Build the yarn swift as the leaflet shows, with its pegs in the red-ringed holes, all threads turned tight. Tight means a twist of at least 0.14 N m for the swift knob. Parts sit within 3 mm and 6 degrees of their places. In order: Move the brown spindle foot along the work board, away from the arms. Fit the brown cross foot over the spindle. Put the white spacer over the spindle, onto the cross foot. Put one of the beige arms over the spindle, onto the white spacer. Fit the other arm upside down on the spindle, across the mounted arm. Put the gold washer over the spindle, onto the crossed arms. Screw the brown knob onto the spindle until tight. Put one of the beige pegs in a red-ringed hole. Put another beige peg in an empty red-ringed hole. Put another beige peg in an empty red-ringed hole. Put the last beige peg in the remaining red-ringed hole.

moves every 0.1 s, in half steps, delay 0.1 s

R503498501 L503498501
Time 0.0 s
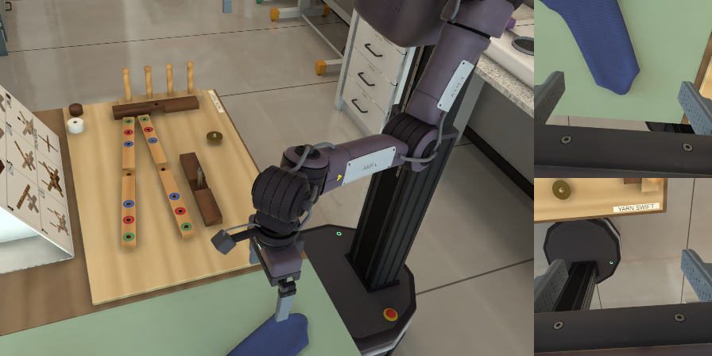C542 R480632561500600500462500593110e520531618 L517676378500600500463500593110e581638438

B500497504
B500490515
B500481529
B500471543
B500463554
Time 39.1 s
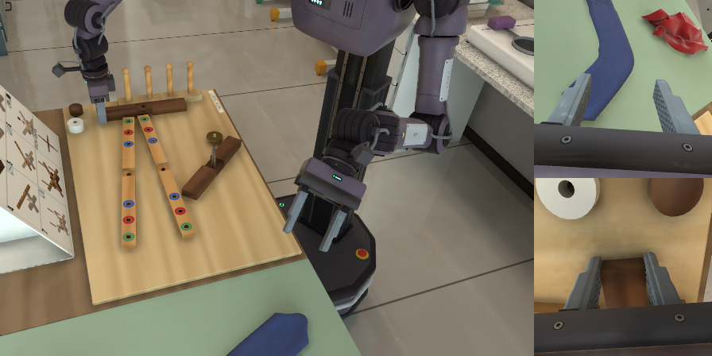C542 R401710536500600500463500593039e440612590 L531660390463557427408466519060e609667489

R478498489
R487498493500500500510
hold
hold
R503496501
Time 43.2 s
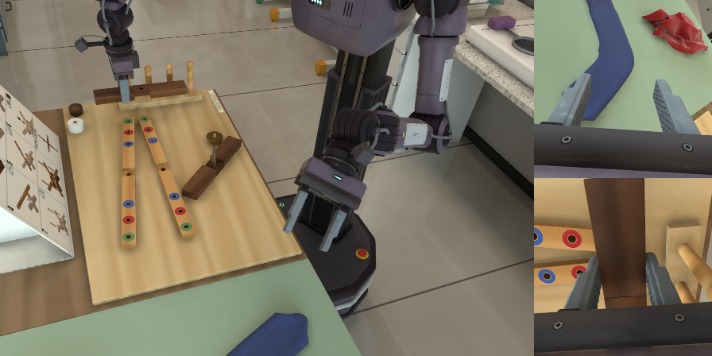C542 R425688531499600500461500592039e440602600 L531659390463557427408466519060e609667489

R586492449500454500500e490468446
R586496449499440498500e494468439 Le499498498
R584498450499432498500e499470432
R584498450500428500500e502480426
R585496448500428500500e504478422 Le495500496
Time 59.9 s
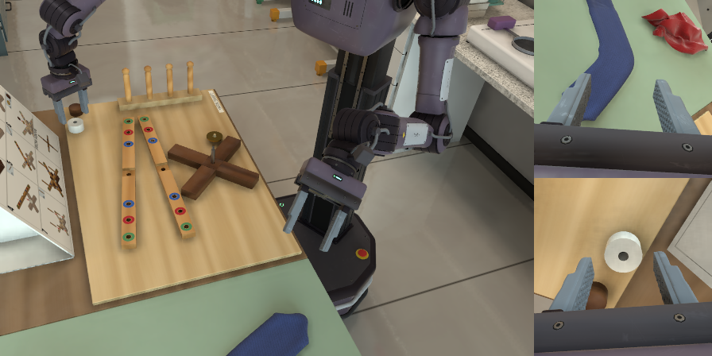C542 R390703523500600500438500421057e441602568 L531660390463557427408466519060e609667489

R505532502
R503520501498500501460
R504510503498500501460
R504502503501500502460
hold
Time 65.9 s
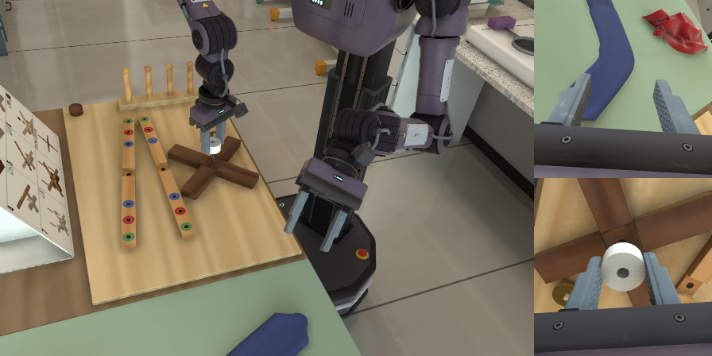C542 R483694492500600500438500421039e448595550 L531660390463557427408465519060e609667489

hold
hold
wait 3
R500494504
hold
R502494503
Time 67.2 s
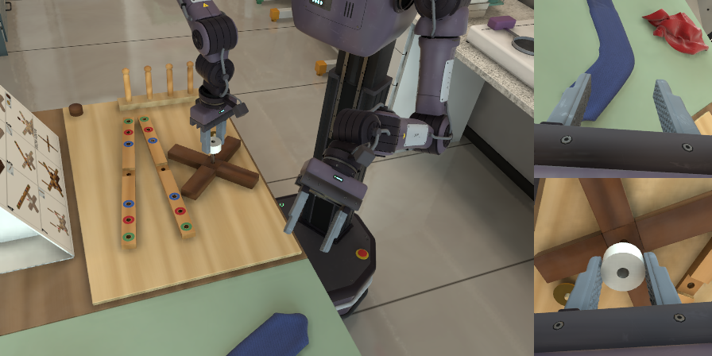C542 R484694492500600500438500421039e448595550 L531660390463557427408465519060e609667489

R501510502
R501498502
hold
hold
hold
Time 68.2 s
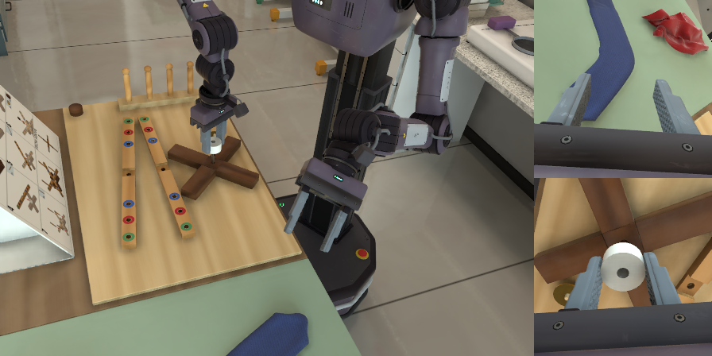C542 R484694492500600500438500421039e448595550 L531660390463557427408465519060e609667489

R501494502
hold
R501500502
R501506502
R501506502
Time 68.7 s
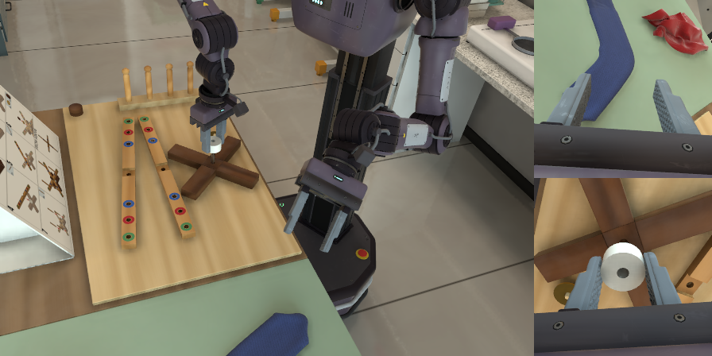C542 R484694492500600500438500421039e448595550 L531660390463557427408465519060e609667489

R499506503
R500506504
R500508504
R500510504
R499510503
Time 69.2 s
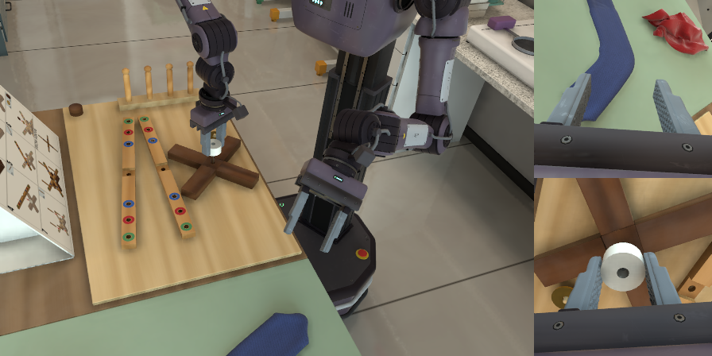C542 R484696492500600500438500421039e449597550 L531660390463557427408465519060e609667489

R499510503
R500510504
R500510504
R499510503
R499510503
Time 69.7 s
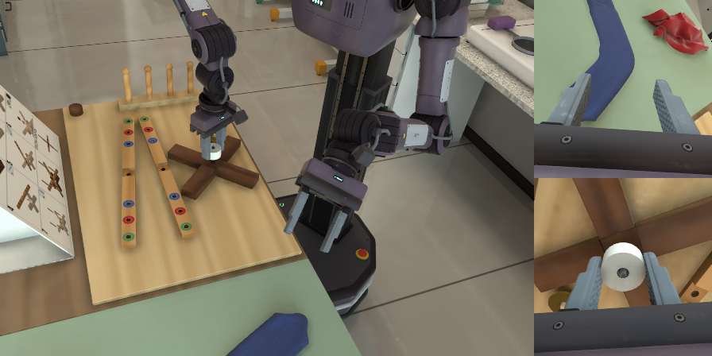C542 R484699492500600500438500421039e449598549 L531660390463557427408465519060e609667489

R499510503
R500510504
R502510503
R499510503
R499510503
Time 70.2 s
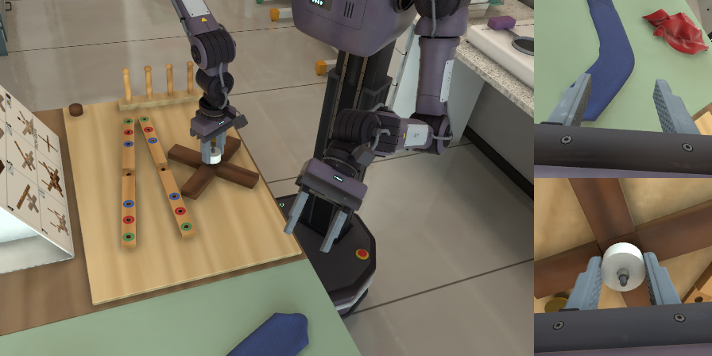C542 R484702492500600500438500421039e449600549 L531660390463557427408465519060e609667489

R499510503
R500508504
R500506504
R501504502
hold
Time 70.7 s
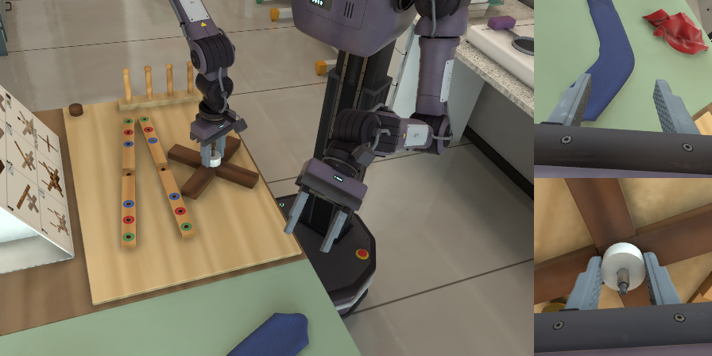C542 R484704492500600500438500421039e449601548 L531660390463557427408465519060e609667489

hold
R501500502500500500515
hold
hold
hold
hold
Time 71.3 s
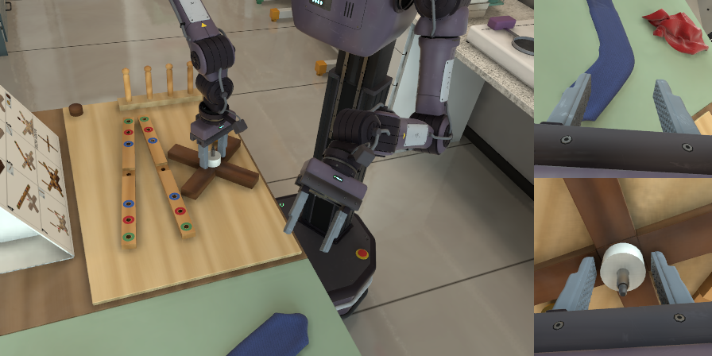C542 R484705492500600500438500421054e449602548 L531660390463557427408465519060e609667489

R500492504
R500484504498500501492
R501468502
R500448500
R491432496500506500500e498462505
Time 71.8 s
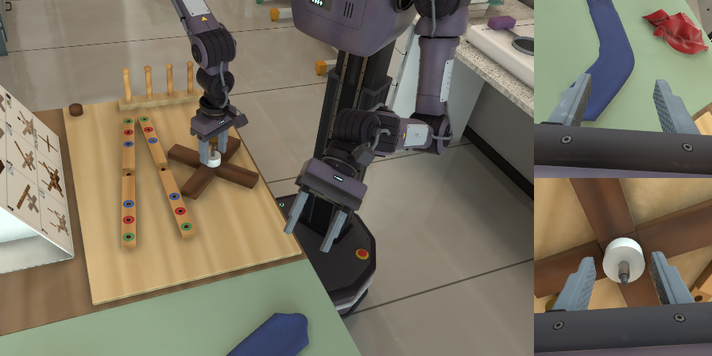C542 R484698492499600499438499421048e448598550 L531660390463557427408465519060e609667489

R479428491500512500500e496454509
R463440484500520500500e502452503
R447464475502528499500e505468497
R437498469500534500500e505496493
R431532467500538500500
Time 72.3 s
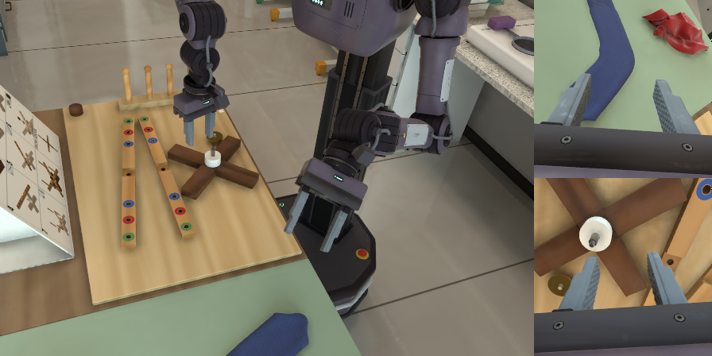C542 R472686486500600500423500437046e448589551 L531660390463557427408465519060e609667489

R434554468500536500500
R440562472498532501500
R454552480498524501500
R472534486498516501500
R487516493498508501500
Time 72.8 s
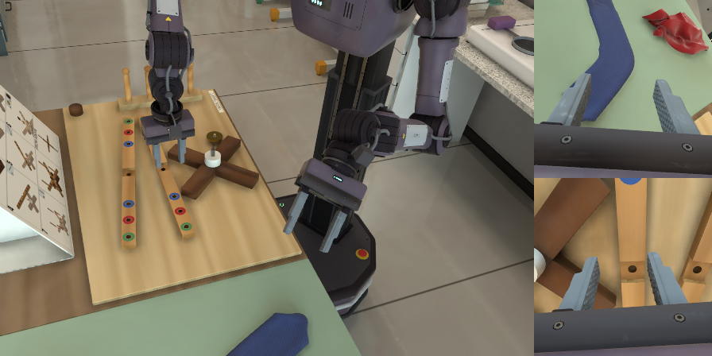C542 R458700479500600500409500459046e451598546 L531660390463557427408466519060e609667489

R497504499
hold
R501498502500500500500
hold
hold
R501504502
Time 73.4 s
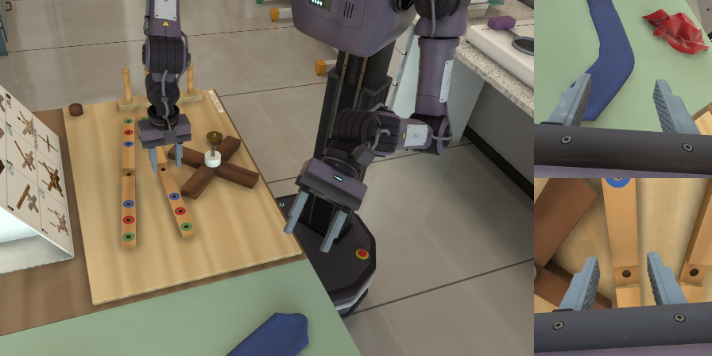C542 R457701479500600500408500460046e451599546 L531660390463557427408465519060e609667489

R498512501500502500500
R498524501
R500538500
R501538502
R501526502500500500460
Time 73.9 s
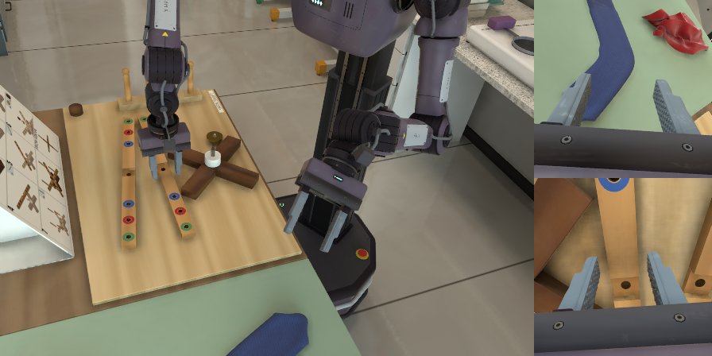C542 R457708478500600500408500461046e452604544 L531660390463557427408466519060e609667489

R499514503500500500460
R502506503500500500460
R502502503
R501500502499500498468
hold
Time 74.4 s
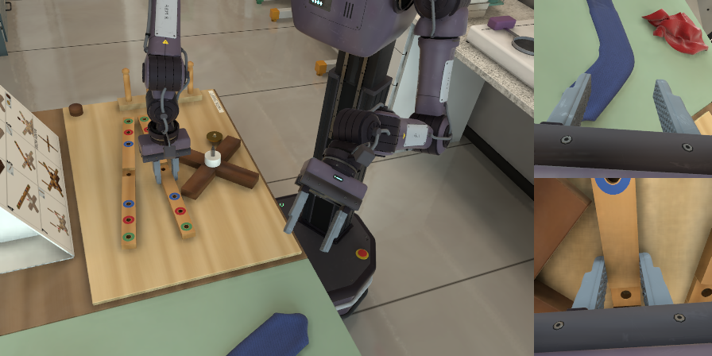C542 R457711478500600500408500461029e453605543 L531660390463557427408465519060e609667489

R501500502498500501500
hold
hold
R499490503
R501476502
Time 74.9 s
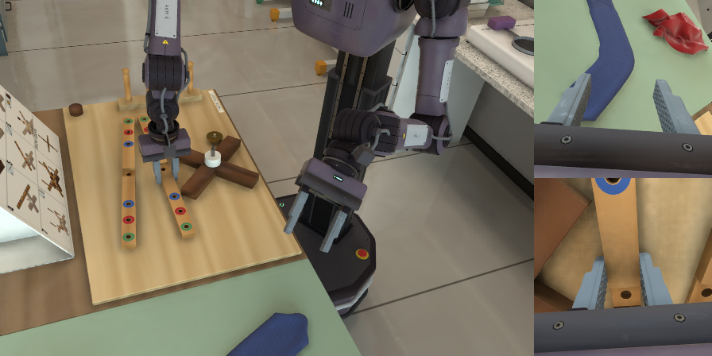C542 R457710478500600500408500461029e452605544 L531660390463557427408465519060e609667489

R502452503e496468500
R505432504500502500500e494462506
R510422506500512500500e492464511
R521424509502520499500
R534442511502530499500
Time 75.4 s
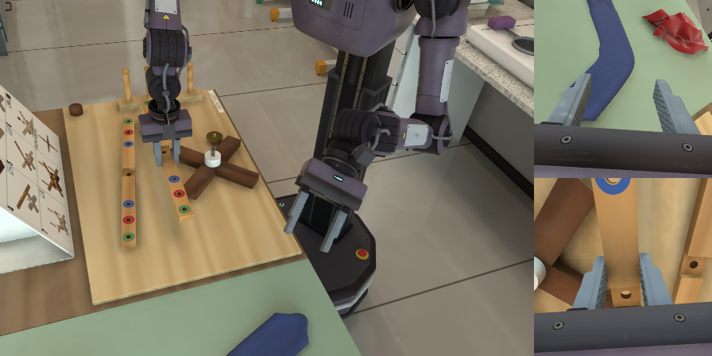C542 R459693479500600500405500469029e450595547 L531660390463557427408466519060e609667489

R541462511500540500500e499486503
R546482513500544500500e504482495
R547492515500546500500e505492493
R550498516500546500500e508494489
R547500515500544500500e508496489
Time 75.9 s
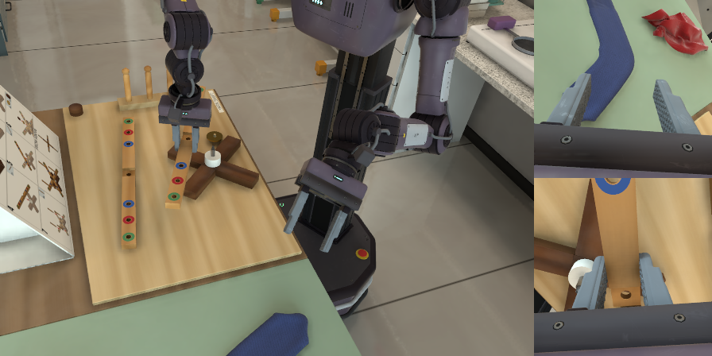C542 R471688482500600499401500510029e450592548 L531660390463557427408465519060e609667489

R543502515502542499500e506506490
R537504513502538499500e504514491
R528510509500526500500e506514490
R517516506500514500500
R507510505500506500500
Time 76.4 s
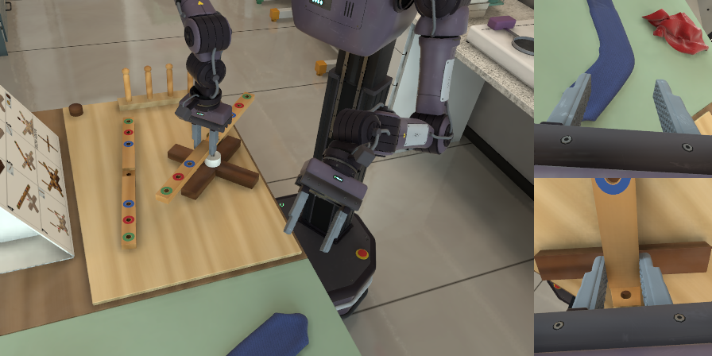C542 R480691484500600500408500539029e451594546 L531660390463557427408466519060e609667489

hold
hold
hold
R501498502500502500500
R501500502
R499502503
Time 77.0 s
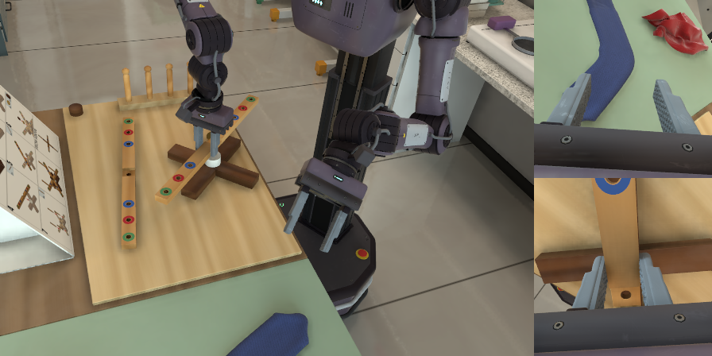C542 R480692484500600500409500540029e451595546 L531660390463557427408465519060e609667489

R499504503
R499506503502502499500
R501508502
R501508502500500500500
R501506502
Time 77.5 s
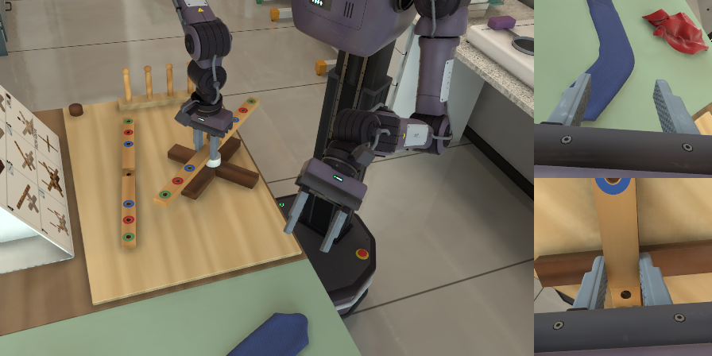C542 R480694484500600500409500541029e451596546 L531660390463557427408465519060e609667489

R500504504
R499504503
R501506502
R501508502
R502508503
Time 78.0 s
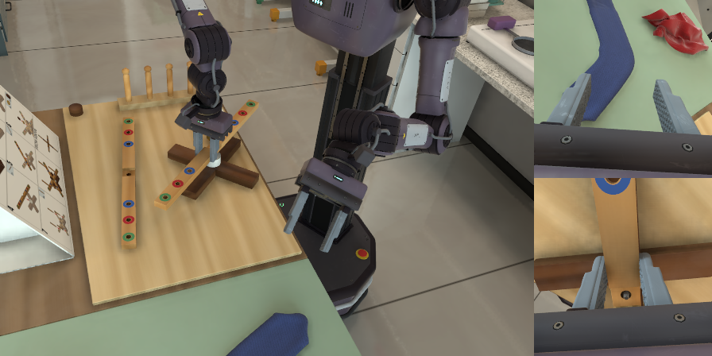C542 R480696484500600500409500541029e451597545 L531660390463557427408465519060e609667489

R502508503
R501508502
R501508502
R501508502
R499508503
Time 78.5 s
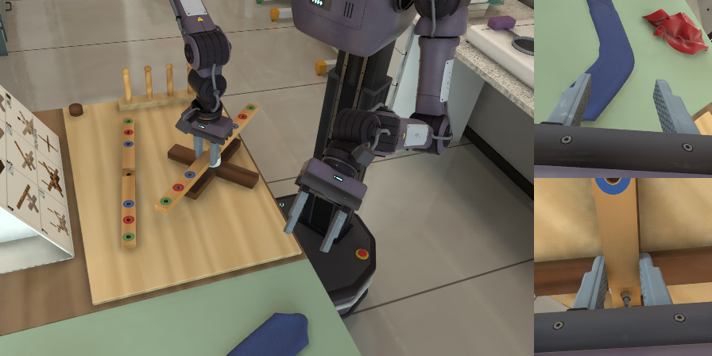C542 R480699484500600500409500541029e451599545 L531660390463557427408465519060e609667489

hold
hold
R501500502
hold
hold
R502500503500500500515
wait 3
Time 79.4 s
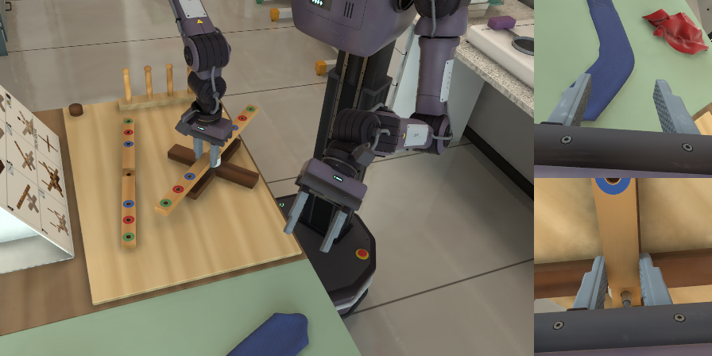C542 R480700484500600500409500541029e451599545 L531660390463557427408465519060e609667489

hold
hold
R499496503
R499488503
R498476501
R497458502
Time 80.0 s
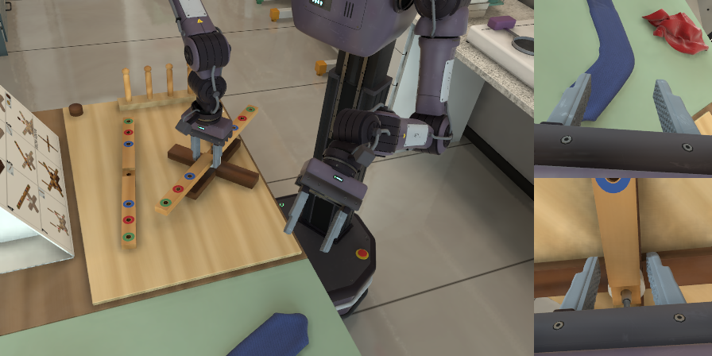C542 R480698485500600501409500541044e451598545 L531660390463557427408465519060e609667489

R492448502498496501500e497466506
R471458505500488500500e493470513
R444474506500478500500e490478519
R415490509500468500500
R394496507499460498500
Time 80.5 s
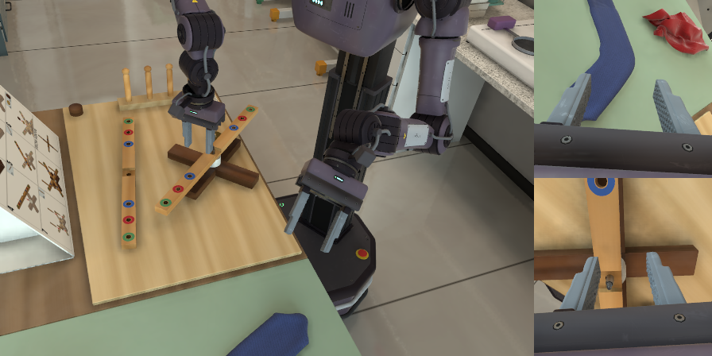C542 R472688485500600500404500529044e448591551 L531660390463557427408465519060e609667489

R384510510499456498500
R384520510498454501500
R391538511498458501500
R404552508500462500500e506518483
R432546506501472502500
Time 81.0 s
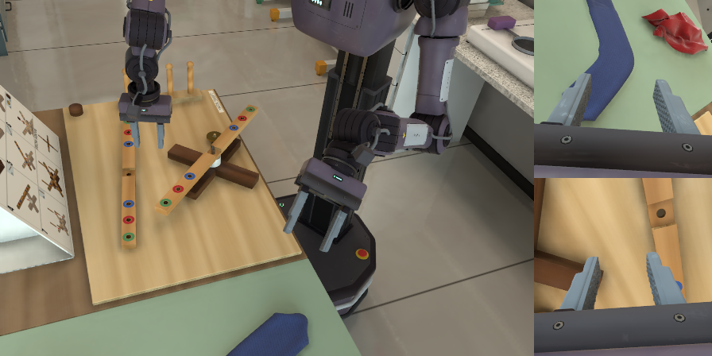C542 R441695487501600500401501490044e446593554 L531660390463557427408466519060e609667489

R460528502499482503500
R483512503
R497502504
hold
hold
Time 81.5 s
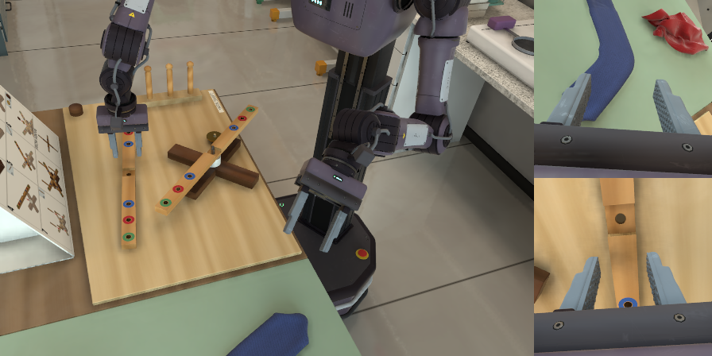C542 R432701488500600500402500479044e447595552 L531660390463557427408466519060e609667489

hold
hold
hold
R504498503
hold
hold
